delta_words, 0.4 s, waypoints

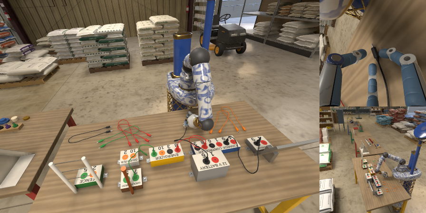R 158 673 733, -20 60 78, 15 80 -58, 29, tips 0 -22 146, 20 11 147, -20 11 146. Base. Camera 714, -3 60 80, 100 6 0

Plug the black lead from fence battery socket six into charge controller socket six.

R left 11 down 12 away 13 cw 18 open 1t500500500i500500500m499501500 B500500500
